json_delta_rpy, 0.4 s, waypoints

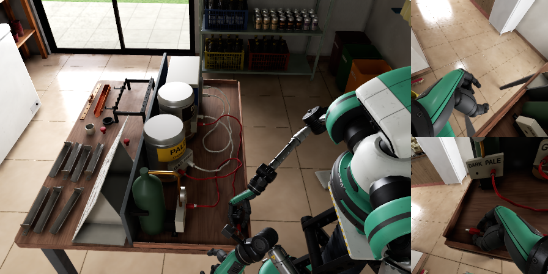R 373 -65 17, -2 73 -69, 99 -8 -12, 7, tips 15 31 123, 16 63 124, 6 44 73, -10 40 65, -21 39 59. L 487 163 163, 53 -51 -68, -33 -86 38, 28, tips 15 -17 125, 15 -76 126, 7 -44 74, -10 -40 66, -21 -39 60. Base. Camera 477 601 1080, 3 -73 -68, -100 -4 0

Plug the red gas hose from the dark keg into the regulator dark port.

{"right": {"position": {"x": 0.0, "y": 2.0, "z": -5.3}, "rotation": {"roll": 0.0, "pitch": -0.2, "yaw": 0.0}, "grip": 0.17, "thumb": {"thumb_x": -0.8, "thumb_y": -7.2, "thumb_z": 1.5}, "index": {"index_x": -1.0, "index_y": 4.0, "index_z": 1.0}, "middle": {"middle_x": 0.0, "middle_y": 0.6, "middle_z": 0.6}, "ring": {"ring_x": 0.7, "ring_y": 0.0, "ring_z": 0.7}, "little": {"little_x": 0.0, "little_y": 0.0, "little_z": 1.3}}, "left": {"position": {"x": -0.1, "y": 0.0, "z": 0.0}, "thumb": {"thumb_x": -0.1, "thumb_y": -0.2, "thumb_z": 0.0}, "index": {"index_x": 0.0, "index_y": 0.2, "index_z": 0.0}, "middle": {"middle_x": 0.0, "middle_y": 0.0, "middle_z": 0.1}, "little": {"little_x": 0.3, "little_y": 0.0, "little_z": 0.0}}, "base": {"forward": 0.1, "left": 0.0, "turn_left": 0.0}}
